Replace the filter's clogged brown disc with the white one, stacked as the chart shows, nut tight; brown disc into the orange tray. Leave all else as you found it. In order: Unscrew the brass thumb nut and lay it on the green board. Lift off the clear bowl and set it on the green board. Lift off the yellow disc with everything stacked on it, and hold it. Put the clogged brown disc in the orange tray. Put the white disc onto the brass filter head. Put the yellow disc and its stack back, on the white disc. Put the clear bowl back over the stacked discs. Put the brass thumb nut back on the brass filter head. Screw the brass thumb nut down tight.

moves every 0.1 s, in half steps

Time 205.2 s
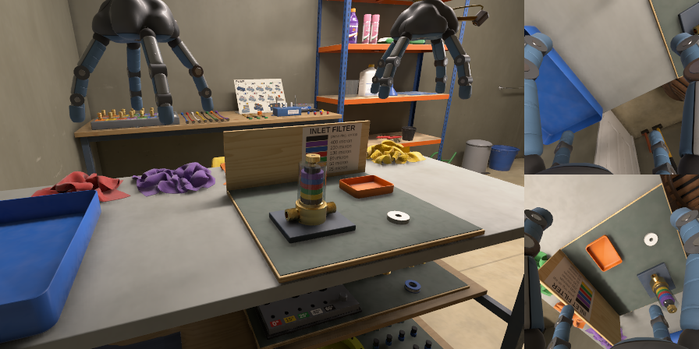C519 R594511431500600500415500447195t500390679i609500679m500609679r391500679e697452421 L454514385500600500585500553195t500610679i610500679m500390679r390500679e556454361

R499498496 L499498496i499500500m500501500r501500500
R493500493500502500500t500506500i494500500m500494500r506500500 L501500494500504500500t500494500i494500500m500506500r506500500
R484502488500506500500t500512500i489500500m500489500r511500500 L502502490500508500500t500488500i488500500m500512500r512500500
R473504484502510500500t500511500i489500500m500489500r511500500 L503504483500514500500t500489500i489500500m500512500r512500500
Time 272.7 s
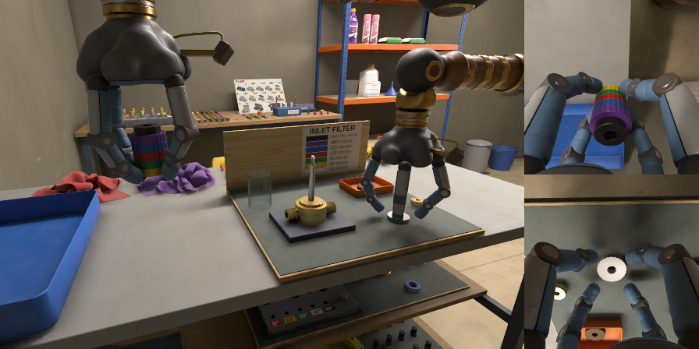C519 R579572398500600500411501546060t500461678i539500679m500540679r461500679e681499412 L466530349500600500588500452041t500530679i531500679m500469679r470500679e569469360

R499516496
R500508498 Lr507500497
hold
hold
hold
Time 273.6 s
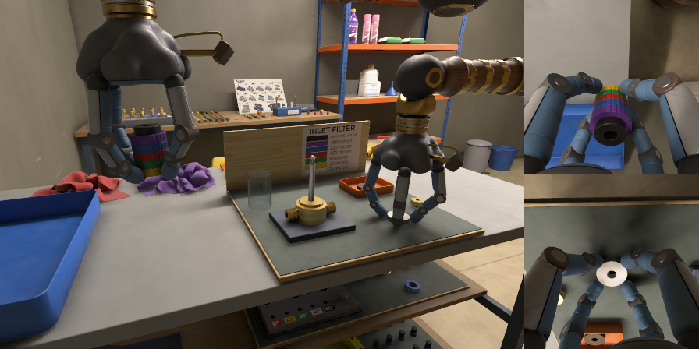C519 R579574398500600500411500546043t500469679i531500679m500532679r468500679e681500412 L466530349500600500588500452041t500530679i531500679m500470679r470501679e569469360

R500498498t500503500i497500500m500494500r503500500
R500496498t500502498i495500497m500495497r505500497
R500486498t500505496i490500494m500491494r510500494
R500470498t500508495i487500493m500488493r513500493
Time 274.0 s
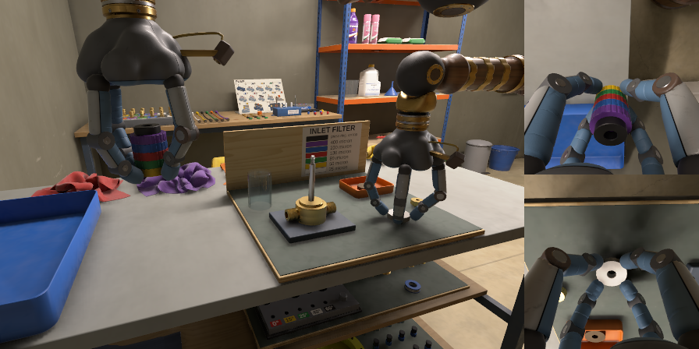C519 R579572399500600501411500546041t500470679i530500679m500531679r469500679e681499413 L466530349500600500588500452041t500530679i531500679m500470679r470501679e569469360

R499460496i488500494
R499454496t500507497m499489495
R499444496
R499432496e492468515
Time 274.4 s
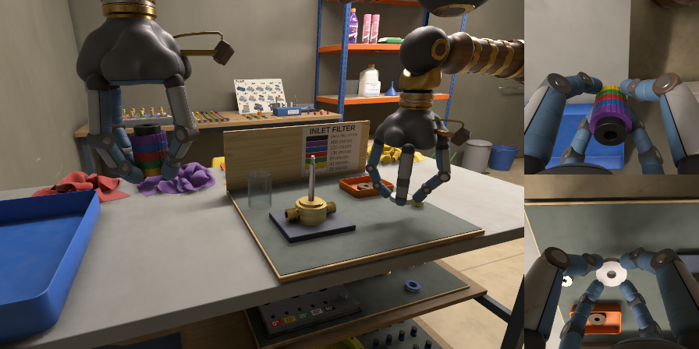C519 R579561398500600501411500546041t500470678i530500679m500531678r470500679e681495414 L466530349500600500588500452041t500530679i531500679m500470679r470501679e569469360

R497416496e489460518
R495404497e485452521
R483402497e471452521
R467406495e455446523
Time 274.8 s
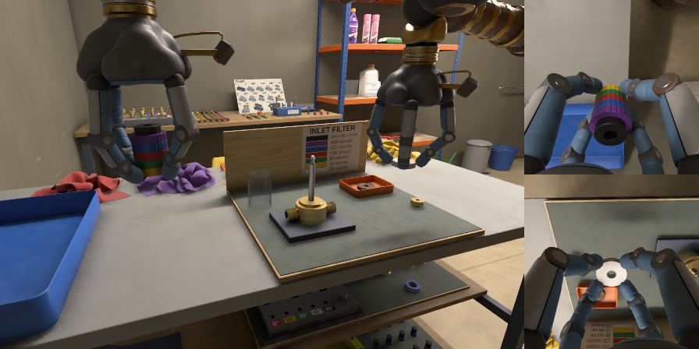C519 R576540398500600501411499546041t500470678i530500679m500531678r470500679e678485419 L466530349500600500588500452041t500530679i531500679m500470679r470501679e569469360

R444420492e436420528
R424440492e417424523
R408462492e406456510
R399480491e401482499 Lr507498497
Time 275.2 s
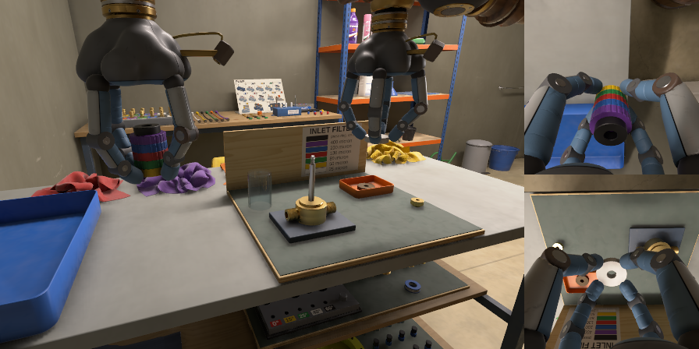C519 R559529397501600500411500546041t500470678i530500679m500531678r470500679e661471423 L466530349500600500588500452041t500530679i531500679m500470679r470500679e569469360

R399492489e404494493
R403498489500498502500e409498488
R414500491e417496485
R426502493e429492485
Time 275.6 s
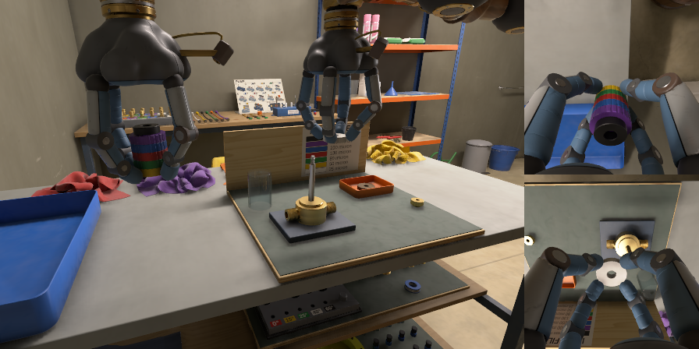C519 R540528396501600500411501546041t500470678i530500679m500531678r470500679e640469421 L466530349500600500588500452041t500530679i531500679m500469679r470500679e569469360

R441506495
R455510495
R475516496
R491522497
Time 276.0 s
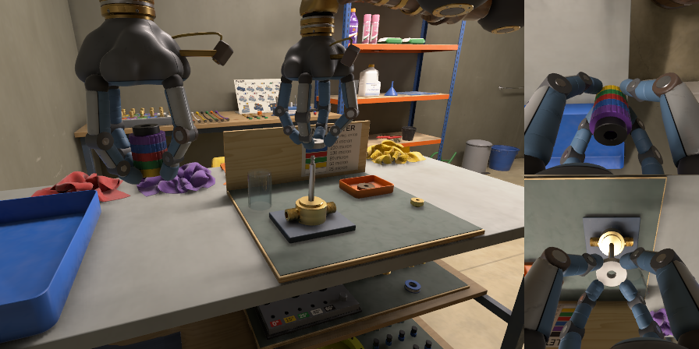C519 R529531395501600500411501546041t500470678i530500679m500531678r470500679e630469418 L466530349500600500588500452041t500530679i531500679m500469679r470500679e569469360

R500520500
R502512500
hold
R502500498
hold
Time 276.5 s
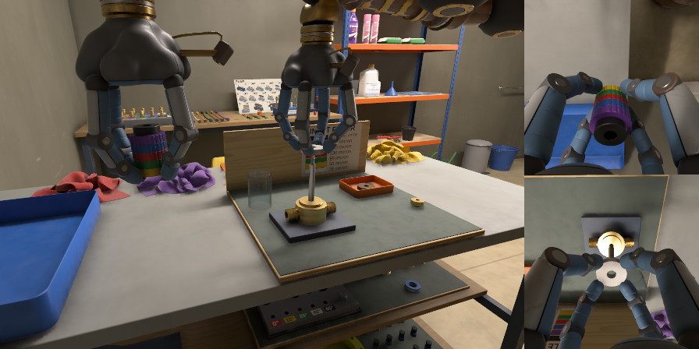C519 R529534395500600500411500546041t500470678i530500679m500531678r470500679e630471418 L466530349500600500588500452041t500530679i531500679m500469679r470500679e569469360

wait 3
R502498498
hold
hold
R502508498
R502520500
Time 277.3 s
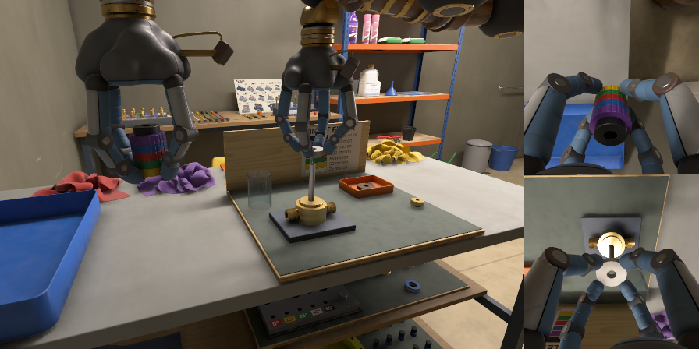C519 R530536395500600500411500546041t500470678i530500679m500531678r470500679e631472418 L466530349500600500588500452041t500530679i531500679m500469679r470500679e569469360

R502526500
R502528498
R502534498e499516496
R502538498e499516496
